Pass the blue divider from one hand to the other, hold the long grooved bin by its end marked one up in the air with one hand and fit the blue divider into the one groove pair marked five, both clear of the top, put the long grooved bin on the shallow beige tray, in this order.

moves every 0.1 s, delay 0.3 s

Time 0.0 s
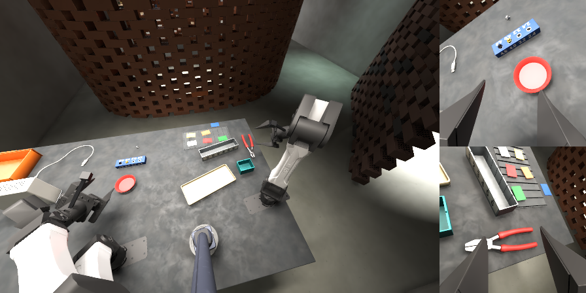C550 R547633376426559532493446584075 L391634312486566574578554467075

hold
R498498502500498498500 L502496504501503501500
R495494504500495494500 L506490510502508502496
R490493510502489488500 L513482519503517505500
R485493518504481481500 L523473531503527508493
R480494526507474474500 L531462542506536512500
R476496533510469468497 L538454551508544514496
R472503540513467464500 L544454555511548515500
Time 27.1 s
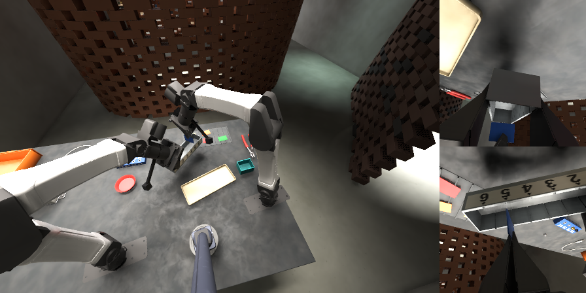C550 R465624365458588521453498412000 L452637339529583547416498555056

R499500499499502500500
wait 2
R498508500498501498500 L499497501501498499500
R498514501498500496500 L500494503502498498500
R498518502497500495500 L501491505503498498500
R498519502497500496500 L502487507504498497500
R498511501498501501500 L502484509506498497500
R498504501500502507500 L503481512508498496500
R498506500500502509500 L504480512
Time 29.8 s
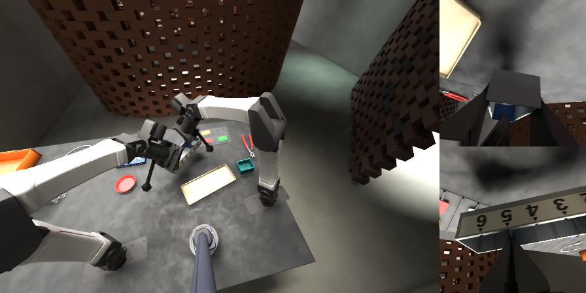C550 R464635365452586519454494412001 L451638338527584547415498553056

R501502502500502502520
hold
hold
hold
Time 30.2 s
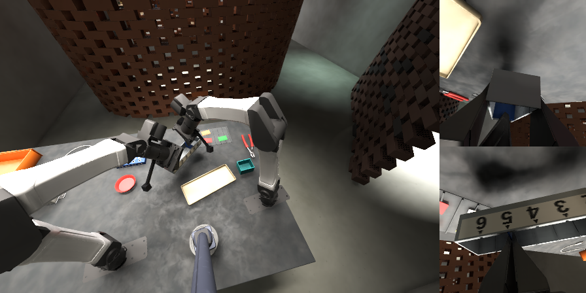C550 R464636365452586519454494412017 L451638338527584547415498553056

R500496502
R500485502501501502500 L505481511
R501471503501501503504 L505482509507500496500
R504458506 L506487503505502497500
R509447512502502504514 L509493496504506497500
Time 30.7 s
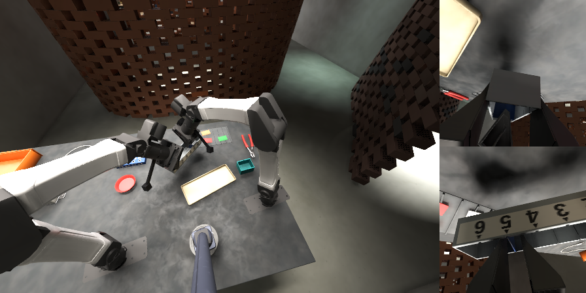C550 R464636365452586519454494412021 L451637339528584547415498553056

R522444525503506505500 L518495487503511497500
R538449535504510505516 L527497477503518497500
R553453544505514505500 L541500465503527497500
R559455550506516505515 L551502458504533496500
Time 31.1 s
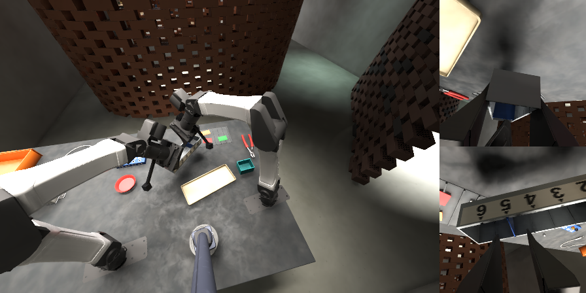C550 R464627368451584521452494413039 L452637338528584547416498554056

R559455550507516505500 L555505455505536495500
R555456547508514506506 L554509456505535495500
R546460537508511505500 L546514465504530496500
R536467525506507504500 L536516475502524497500
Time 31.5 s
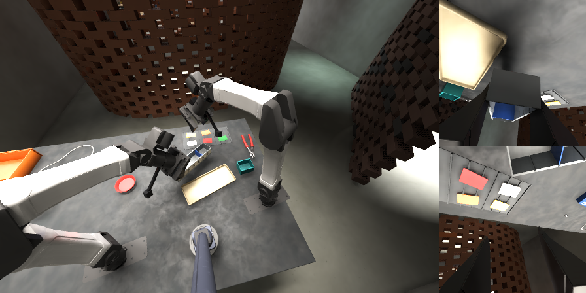C550 R482617386454581535435496424075 L465641324540584535436499577056

R521473512505503503500 L525512487502516497500
R510479503
R504482498
L508505500
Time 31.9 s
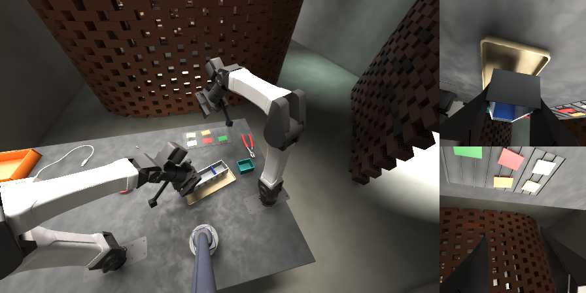C550 R493612395456579544427497432075 L473644316547584527453499588056

L507506500
L505513500500503498500
L502522500499502498500
L502530500
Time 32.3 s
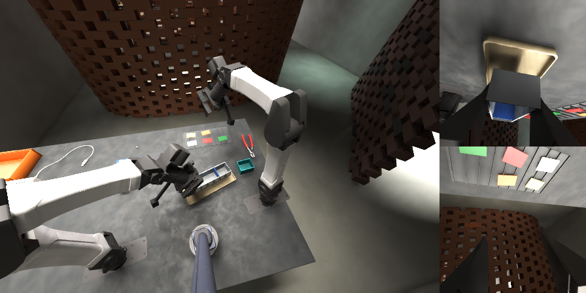C550 R493612395456579543427497432075 L474645316548584526455498589056

L503534500500502497500
L505531502
L507525505
L504521503
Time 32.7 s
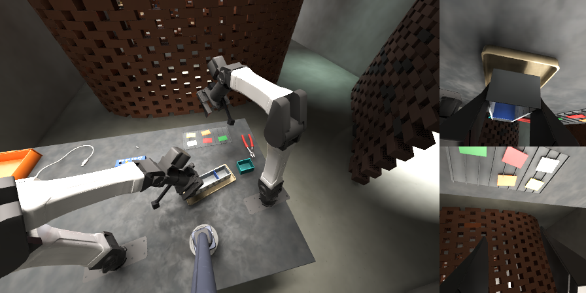C550 R493612395456579543427497432075 L473652315547585524454500589056

L501519501500502498500
L497516498
hold
hold
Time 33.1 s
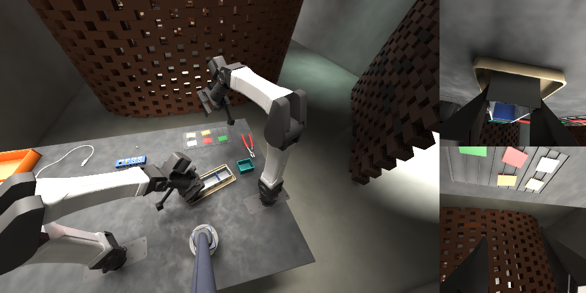C550 R493612395456579543427497432075 L476655317551581527455498589056

hold
L494516495497501502514
hold
hold
hold
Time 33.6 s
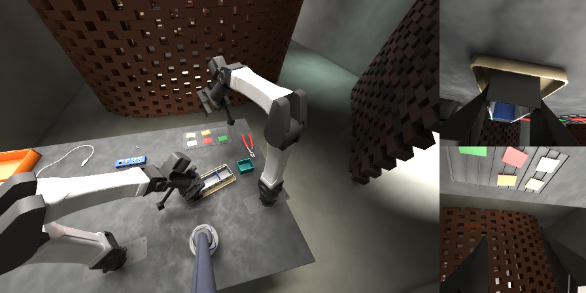C550 R493612395456579543427497432075 L476655317552580528455498589056

L498501499499501500500
L501483503502501498500
L502467504503501497500
L502455502
L497443500503502496503
L488440495
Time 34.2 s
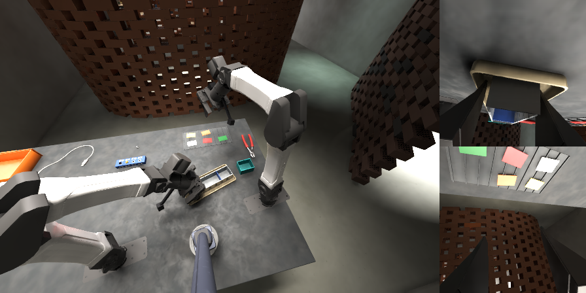C550 R493612395456579543427497432075 L475657317552581527455499589070

L473444488
L461450482
L459458479
L465466479
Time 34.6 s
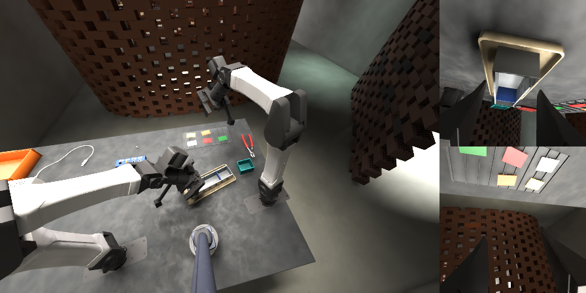C550 R493612395456579543427497432075 L474640318555577531455496589073

L475476481
hold
L492492489497503501500
hold
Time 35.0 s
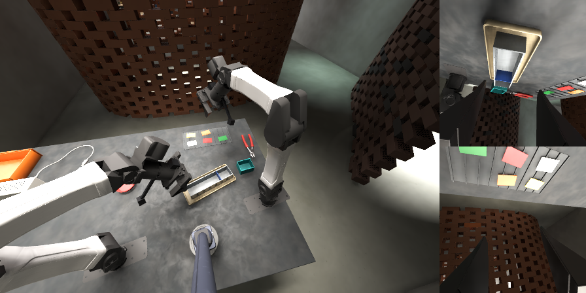C550 R493612395456579543427497432075 L464629314555577532454496589073

hold
hold
hold
hold
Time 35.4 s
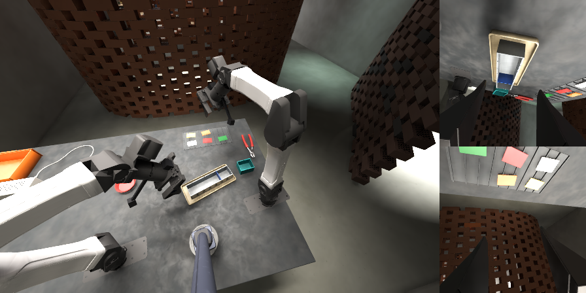C550 R493612395456579543427497432075 L462630312553580529455498589073

hold
hold
hold
hold
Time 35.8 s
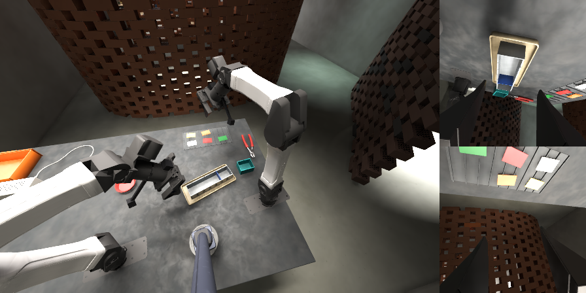C550 R493612395456579544427497432075 L462630312553580528455498589073

hold
hold
hold
hold
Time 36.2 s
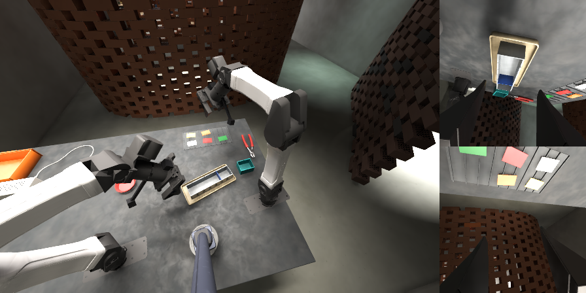C550 R493612395456579544427497432075 L462630312553580528455498589073

done
